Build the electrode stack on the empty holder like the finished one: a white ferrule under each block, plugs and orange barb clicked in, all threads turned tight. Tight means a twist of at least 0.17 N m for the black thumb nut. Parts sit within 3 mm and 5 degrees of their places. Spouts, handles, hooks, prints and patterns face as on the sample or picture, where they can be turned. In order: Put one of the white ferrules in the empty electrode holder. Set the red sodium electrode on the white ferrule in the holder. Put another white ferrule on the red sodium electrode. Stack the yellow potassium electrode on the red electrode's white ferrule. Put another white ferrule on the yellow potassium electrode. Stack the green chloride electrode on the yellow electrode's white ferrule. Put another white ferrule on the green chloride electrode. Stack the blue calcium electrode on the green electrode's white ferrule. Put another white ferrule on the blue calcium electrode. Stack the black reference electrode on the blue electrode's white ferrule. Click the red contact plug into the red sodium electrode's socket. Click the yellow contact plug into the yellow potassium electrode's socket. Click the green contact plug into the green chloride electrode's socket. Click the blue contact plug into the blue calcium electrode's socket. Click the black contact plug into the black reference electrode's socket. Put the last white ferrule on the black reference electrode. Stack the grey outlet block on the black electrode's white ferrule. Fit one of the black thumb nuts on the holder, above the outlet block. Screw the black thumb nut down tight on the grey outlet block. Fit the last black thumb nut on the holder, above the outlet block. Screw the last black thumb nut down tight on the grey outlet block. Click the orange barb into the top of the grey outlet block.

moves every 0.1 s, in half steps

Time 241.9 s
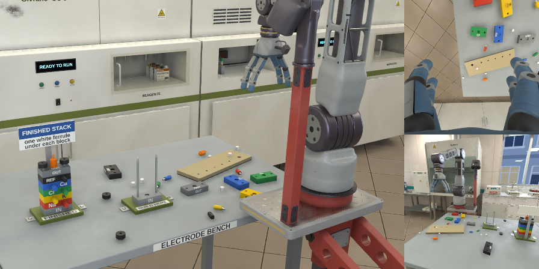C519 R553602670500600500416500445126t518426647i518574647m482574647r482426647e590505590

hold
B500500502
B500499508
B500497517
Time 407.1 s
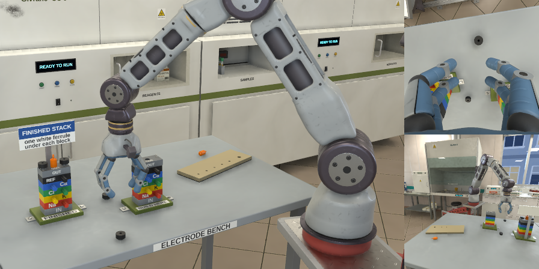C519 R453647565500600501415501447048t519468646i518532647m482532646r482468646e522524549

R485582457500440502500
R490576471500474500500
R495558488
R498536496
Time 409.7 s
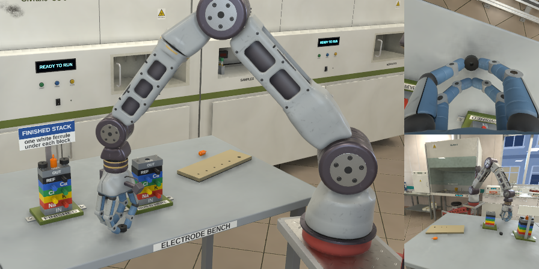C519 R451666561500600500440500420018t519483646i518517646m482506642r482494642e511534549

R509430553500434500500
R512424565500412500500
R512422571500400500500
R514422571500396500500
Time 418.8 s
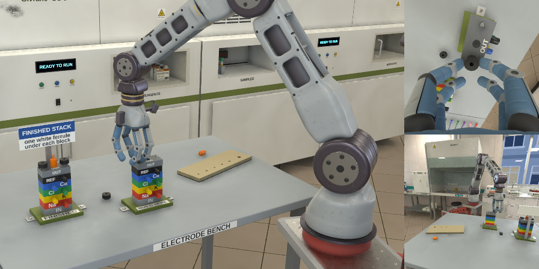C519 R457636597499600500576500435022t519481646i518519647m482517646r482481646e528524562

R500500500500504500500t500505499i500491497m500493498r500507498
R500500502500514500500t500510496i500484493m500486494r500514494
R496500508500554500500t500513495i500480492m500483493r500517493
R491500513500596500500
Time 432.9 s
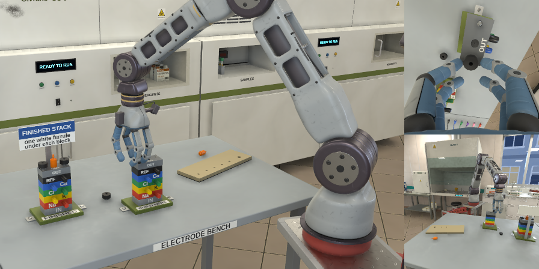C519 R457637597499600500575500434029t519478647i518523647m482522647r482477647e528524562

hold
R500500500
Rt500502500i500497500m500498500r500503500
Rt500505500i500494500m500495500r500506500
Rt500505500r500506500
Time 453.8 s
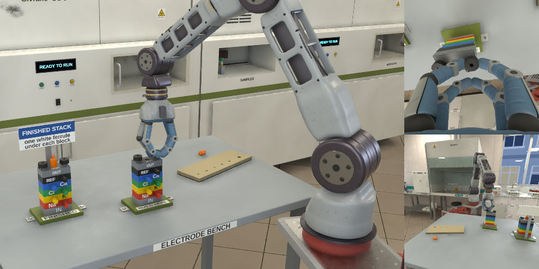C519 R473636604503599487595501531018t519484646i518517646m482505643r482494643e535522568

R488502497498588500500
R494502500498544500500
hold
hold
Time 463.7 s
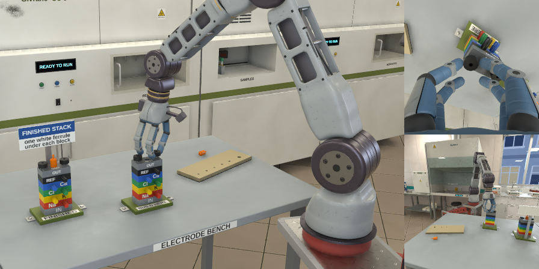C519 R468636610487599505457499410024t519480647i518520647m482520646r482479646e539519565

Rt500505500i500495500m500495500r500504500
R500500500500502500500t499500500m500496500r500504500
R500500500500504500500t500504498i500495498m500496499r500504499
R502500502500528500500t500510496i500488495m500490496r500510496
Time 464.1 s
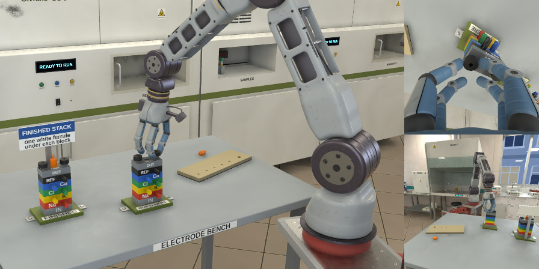C519 R468636610488599506454499411022t518481647i518518647m482515646r482484646e539519565

R506500506500566500500t500515494i500481492m500484493r500516493
R510500509500594500500t500515494i500481492m500486493r500514494
R513500509500606500500t500516494i500480492m500491496r500509496
R514500507500608500500
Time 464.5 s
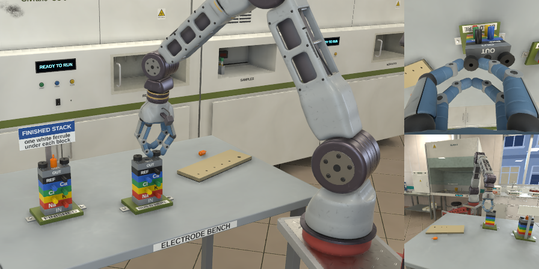C519 R470636612494599512409499459019t518482646i518517646m482506642r482494642e538519564

R514500503500610500500
R516500499500610500500
R514500495498614500500
R514500493498616500500
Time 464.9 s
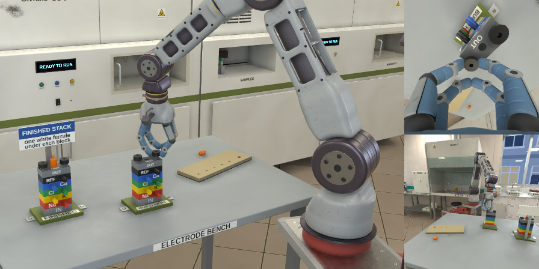C519 R474636612504599513407499538019t518482646i518517646m482506642r482494642e536520564

R513500491500616500500
R511500489500616500500
R507500486500618500500
R505500484498618500500
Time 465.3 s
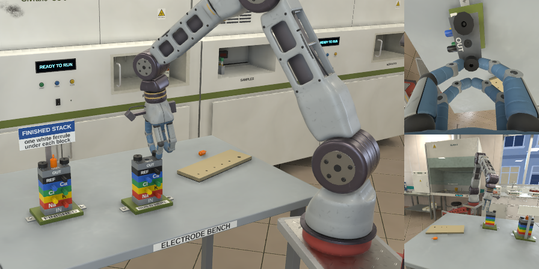C519 R476636610513599505467499594019t518483646i518517646m482506642r482494642e534521565

R501500484498616500500
R499500484500616500500
R495500484500618500500
R491500485500618500500t501514495i499480492
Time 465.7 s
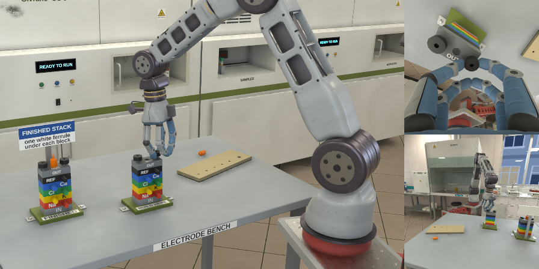C519 R476636606512599494549499587019t518483646i518518646m482506642r482494642e533522567

R489500487500616500500i499480492
R487500489500616500500i498479492
R484500493500616500500i498479491
R484500497498608500500i498479491
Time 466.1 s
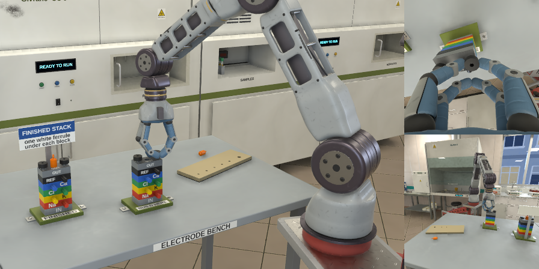C519 R473636604504599487597499522019t518483646i518518646m482506642r482494642e534522568

R490500499500570502500i498479491
R496500500500528502500i498479491
R500500500500504500500i498479491
Rt500509496i498485494m500499500r500501500
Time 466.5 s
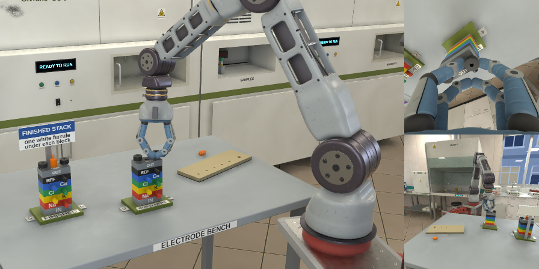C519 R472636604501599486600499501019t519483647i518518646m482506642r482494642e535522568

Rt500507497i499488496
R500500500500500500500t500503499i500496499r500501500
Rt500501500i500500501m500500499r500500499
Rt501500500i500501500
R500502500500492500500t500499500m500501500r500499500
R506502500500454500500i500500499m500501500r500499500
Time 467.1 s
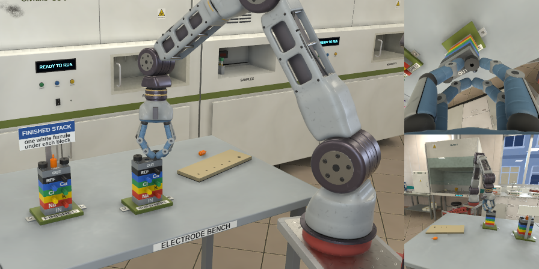C519 R472636604502599486600499507023t519481647i518520647m482507642r482492642e535522568

R512500503500410500500t500497499i500502499m500503500r500497500
R516500507500388500500t500496500i500505500m500509502r500492502
R513500509500384500500m500512503r500489503
R511500511500382500500i500502500m500511503r500490503
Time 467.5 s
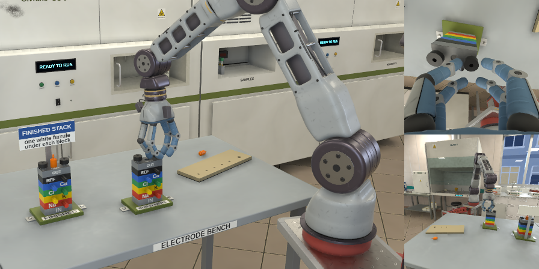C519 R475636605511599491565500576031t519477647i518524647m482517644r482484644e534522568

R507500512500382500500i500499500m500508503r500492503
R505500514500382500500i500499500
R503500516500382500500r500497501
R499500516500382500500m500501500
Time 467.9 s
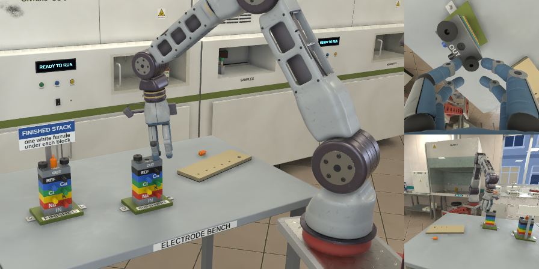C519 R476636609514599502485500599031t519477647i518524647m482522647r482478646e533522566

R495500514500382500500m500501500
R493500512500382500500
R489500511502384500500
R487500509500384500500
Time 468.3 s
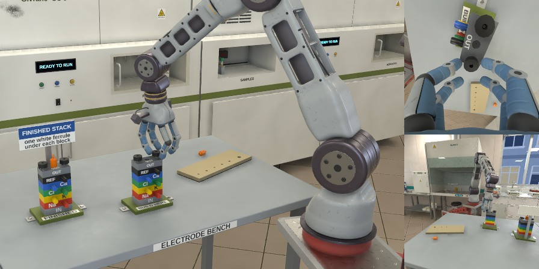C519 R474636612507599512416499554031t519477647i518524647m482523647r482477646e535521564

R486500507500382500500
R486500505500384500500
R484500501500388500500
R486500497500390500500
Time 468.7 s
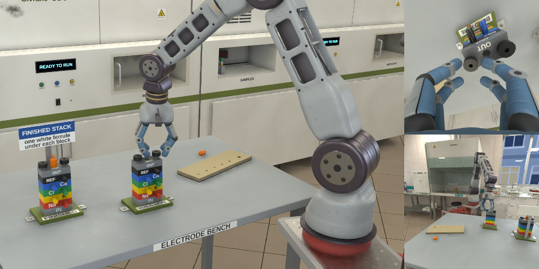C519 R471636612496599513403500474031t519477647i518524647m482523647r482477646e537519564

R486498495500392500500
R488498493500392500500
R489500489500392500500
R492500492500416502500
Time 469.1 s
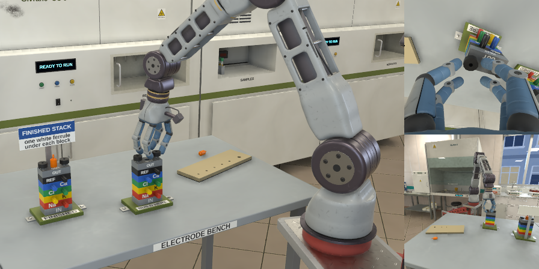C519 R468636610488599507448500415031t519477647i518524647m482523647r482477646e538519564

R496502496500458500500
R500500498500488500500
hold
hold
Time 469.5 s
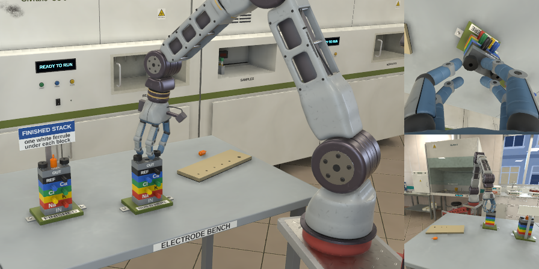C519 R468636610487599505458499409031t519477647i518524647m482523647r482477646e539519565

Rt500504500i500496500m500497500r500503500
R500500502500502500500t500506500i500495500m500495500r500505500
Rt500506500i500495500m500495500
Rt500504500i500495500m500495500r500505500
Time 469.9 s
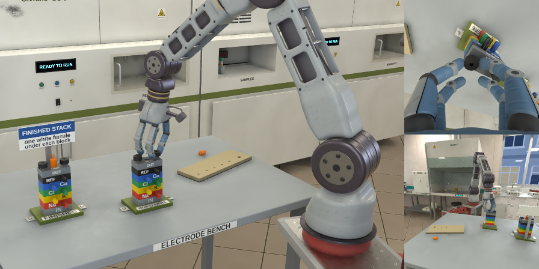C519 R468636610487599505457499410022t519482647i518519647m482519647r482481646e539519565

R500500500500502500500t500504499i500496499m500496499r500504499
R500502500500512500500t500509496i500488495m500490496r500510496
R504502504500548500500t500514494i500481492m500484493r500516493
R508500506500584500500t500514494i500481492m500485494r500515494
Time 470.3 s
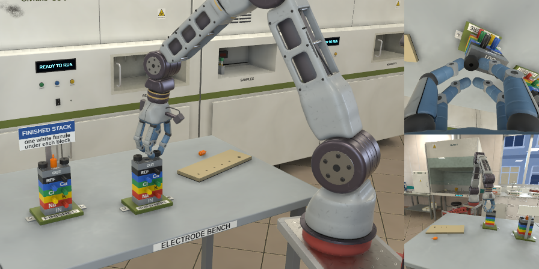C519 R468636611489599508437499422019t519483647i518517646m482507642r482493642e538519564

R512500507500602500500t500516494i500480492m500490496r500510496
R514500507500606500500
R514500503498608500500t500515494
R514500501498610500500i500482493m500494497r500506497
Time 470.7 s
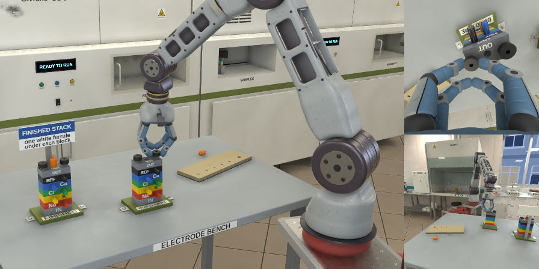C519 R471636613497599513401499487018t518483647i518517646m482506642r482494642e537519564

R514500497500612500500t500513495i500483494m500495498r500505498
R514500495500614500500i500484494m500496498r500504498
R513500491500616500500r500504499
R511500489500618500500m500497499r500503499
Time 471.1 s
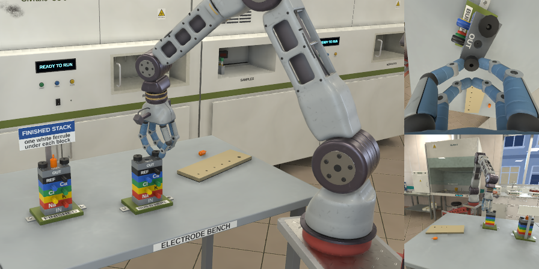C519 R475636612508599511423499564019t518483647i518517646m482506642r482494642e535520564

R509500487500618500500t500512496i500485495
R505500484498618500500r500503499
R501500484498618500500t501511496i499486495m500498499r500502499
R499500484500616500500t501509497i499487496m500499500r500501500
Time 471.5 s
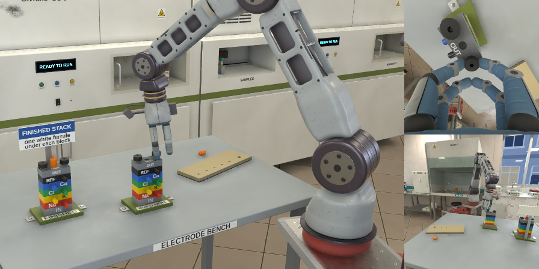C519 R476636608514599501498499600019t518483647i518518647m482507643r482493643e533522566

R495500484500616500500t501508497i499489496m500501500r500499500
R493500486500618500500t500507497i499491497m500503501r500497501
R489502487500618500500t500506498i499492497m500504501r500496501
R487500489500618502500i499491497m500502501r500497501
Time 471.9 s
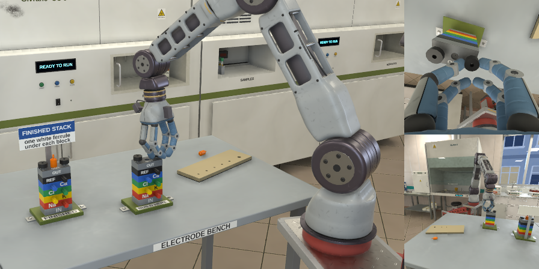C519 R475637605510599491573499568020t518483647i518519647m482510644r482490644e533522567

R484500493500616502500t500509496i499487495m500497499r500503499
R484500495498616500500t501512495i499482493m500492497r500508497
R488500497498592500500i499481493
R494500500500548500500i499481493
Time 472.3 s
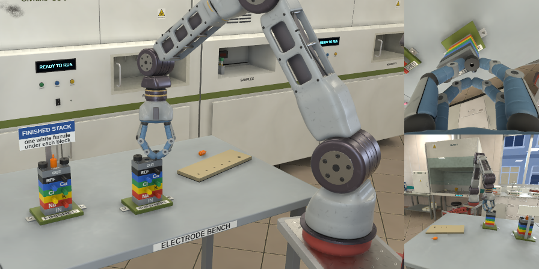C519 R472637604501599486600499503018t519484646i518518646m482506643r482494643e535522568

Rt500511496i499483494m500496498r500504498
Rt500510496i499485495m500498499r500502499
Ri499486495
Rt500505499i499493498m500499500r500501500
Rt500501500i500499500m500499500r500501500
Rt500499500i500501500m500501500r500499500
R500500500500502500500
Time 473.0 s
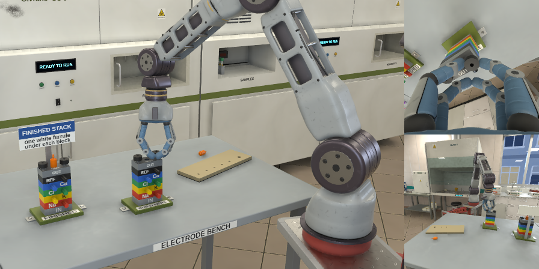C519 R472636604501599486600499501022t519482647i518520647m482507643r482492643e535522568

R504500500500478500500t500499500i500501500m500501500r500499500
R510500503500434500500m500501500r500499500
R512502505500400500500t500495499i500504499m500505500r500495500
R514502507500390500500t500494499i500505500m500511502r500489502
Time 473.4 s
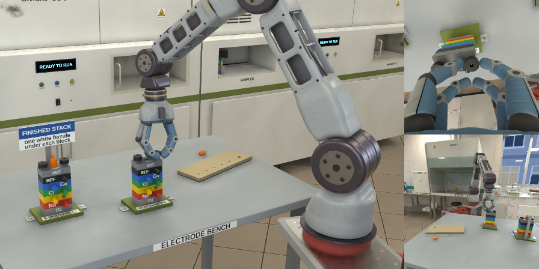C519 R474637604507599489587499550027t519479647i518522646m482510643r482489643e534522568

R512500509500388500500i500503500m500512503r500488503
R509498511500388500500t500499500m500510503r500490503
R507500512500388500500
R505500514500390500500m500503501r500497501
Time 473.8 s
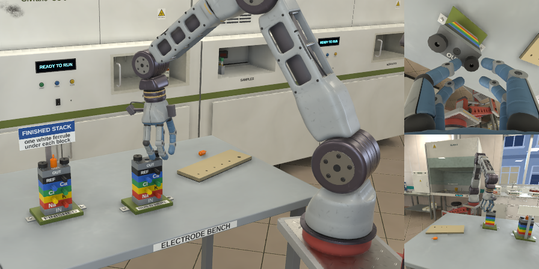C519 R476637607513599497524499597032t519476646i518524646m482522646r482478646e533522567

R501500514500390500500
R499500514500388500500m500501500
R495500514500388500500m500501500r500499500
R493500514500388500500
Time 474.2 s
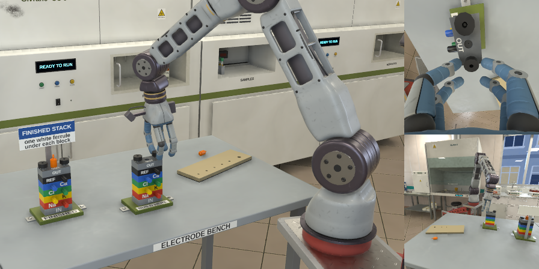C519 R476637611511599508446500584032t519476646i518524646m482523646r482477646e534521565

R489500511500388500500
R489500509500390500500
R488500507500390500500
R486500505500388500500
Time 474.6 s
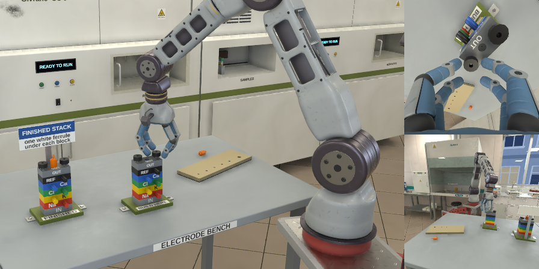C519 R473637613502599513402500520032t519476646i518524646m482523646r482477646e536520564

R484500501500388500500
R484500497500388502500
R486498495500390502500
R488500493500392500500
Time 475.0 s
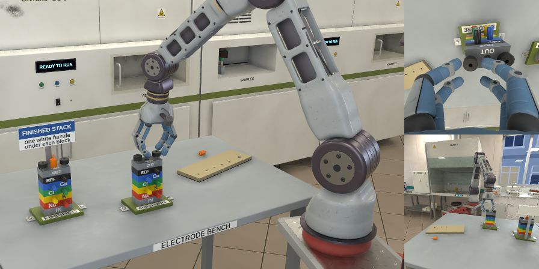C519 R469636612492599511418499443032t519476646i518524646m482523646r482477646e538519564

R490500493502412500500
R494500496500454500500
R498500498500486500500
hold
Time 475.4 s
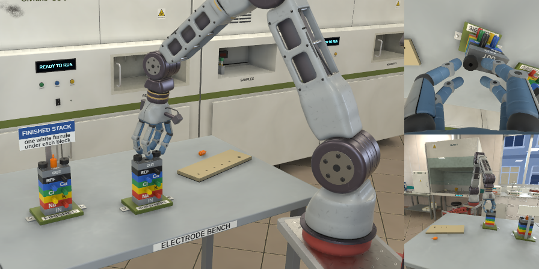C519 R468637611489599508439499421032t519476646i518524646m482523646r482477646e538519564

hold
Rt500502500i500497500m500497500r500503500
R502500500500502500500t500504500i500495500m500495500r500505500
Rt500504500
Rt500504500i500495500m500495500r500505500
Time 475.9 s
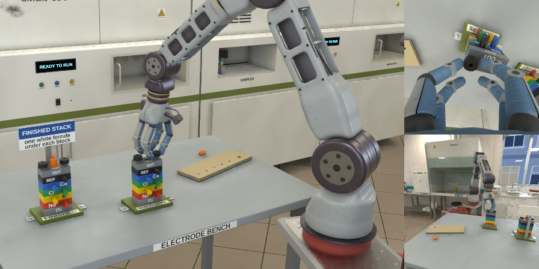C519 R468637611489599508438499422023t519480646i518520646m482519646r482481646e538519564

R500500500500504500500t500504500i500496500r500504500
R500500502500512500500t500501499i500497499m500497499r500503499
R504500504500546500500t500506497i500491496m500491496r500509496
R510500507500584500500t500511495i500484493m500485493r500515493
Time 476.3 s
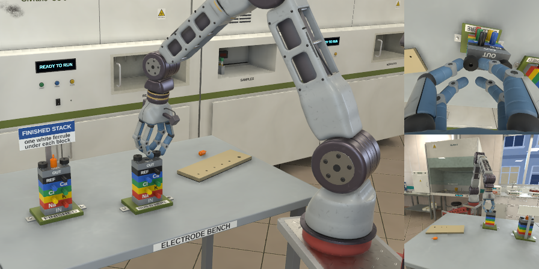C519 R469637612491599510422499438020t519481646i518517646m482512644r482488644e538519564

R514500507500604500500t500513495i500482492m500485493r500515493
R514500505500610500500t500514495i500482493m500489496r500510496
R516498501500614500500m500492497
R516498497500616500500
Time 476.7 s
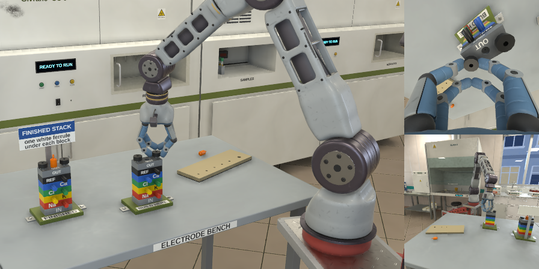C519 R473637613501599514401499513018t519483646i518517646m482506642r482494642e537520564

R514500493500618500500
R513500491498620500500
R511500489498622500500
R509500487500624500500
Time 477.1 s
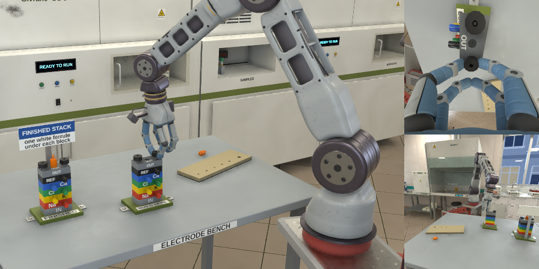C519 R476637611512599508446500584018t518483646i518517646m482506642r482494642e534521565

R505500484500624500500
R501500482500622500500
R497500482500622500500
R493500484500624500500
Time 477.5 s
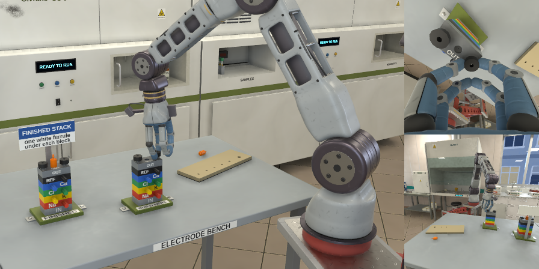C519 R476637607514599496531499595018t518483646i518517646m482506642r482494642e533522567

R491500485500624502500
R487500487500622502500t500511496i500480492
R485500491500622500500
R482500493500622500500
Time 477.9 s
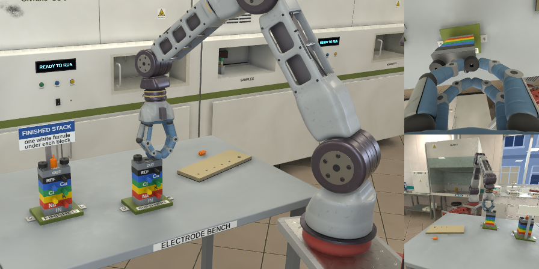C519 R473637604506599488593499536018t518483646i518517646m482506642r482494642e534522568

R486500497500600500500
R492500500500554502500
hold
R498500500500502500500
